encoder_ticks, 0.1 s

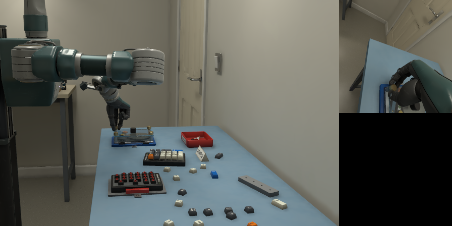R joints 90 14 -106 131 -135 61 -112, 306 152 903, 0 -1 -100, 47 88 -1, 10, tips 15 32 125, 24 57 126, 6 58 126, -10 40 66, -22 39 60. Torso joints 674. Base. Camera 294 -1286 1246, 15 97 -20, 99 -16 1
3070,2212,846,3536,509,2741,775,10,15,32,125,24,57,126,6,58,126,-10,40,66,-22,39,60,674,0,0,2048

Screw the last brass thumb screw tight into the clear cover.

3042,2181,861,3547,470,2862,910,0,15,39,123,24,56,124,6,56,124,-10,40,65,-21,39,60,674,0,0,2048
